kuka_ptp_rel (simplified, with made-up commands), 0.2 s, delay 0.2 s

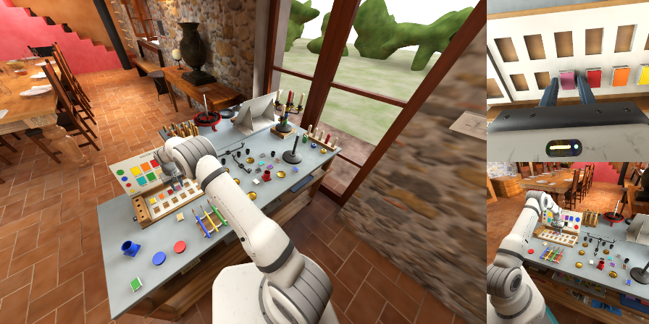R joints -37 59 68 -1 53 8, 607 410 41, 1 0 -100, -49 87 -1, 33. Torso joints 448. Base. Camera 6 138 745, 72 -11 -68, -15 -99 0

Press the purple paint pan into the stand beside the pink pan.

PTP_REL {A1 0.34, A2 -2.13, A3 0.99, A4 0.04, A5 1.05, A6 -1.88}
